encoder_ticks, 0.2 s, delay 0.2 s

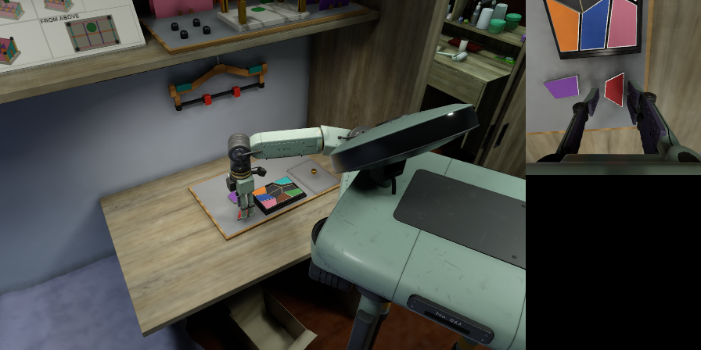R joints 83 112 -81 118 -67 88 157, 611 -134 48, 0 0 -100, -87 49 0, 46. Torso joints 588. Base. Camera 41 593 943, 43 -64 -63, -84 -54 -2
2987,3317,1131,3395,1287,3045,3831,46,588,0,0,2048

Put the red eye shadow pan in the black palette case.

2986,3308,1118,3399,1276,3036,3830,31,588,0,0,2048
